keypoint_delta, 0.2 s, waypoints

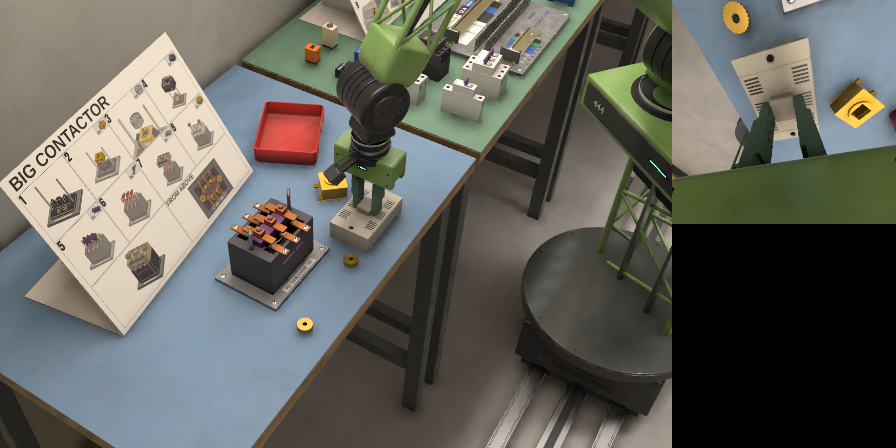R 61 983 1004, 0 100 0, -85 0 53, 25. Base. Camera 1024, 1 71 70, 100 -1 0

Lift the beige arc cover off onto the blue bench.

R500504501489500506512500492 B500500500
